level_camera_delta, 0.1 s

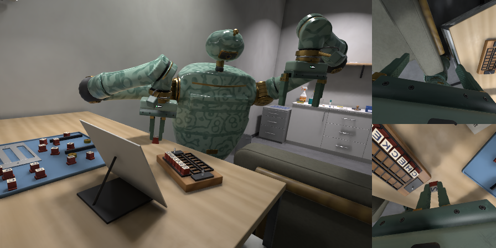R -84 208 645, -7 99 8, -99 -6 -11, 17. L 359 69 645, 0 100 0, -98 0 -19, 110. Base. Camera 301, 2 24 97, 100 -6 0

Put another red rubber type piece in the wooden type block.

R558507494501465501496 L500500500500500500500 B500500500
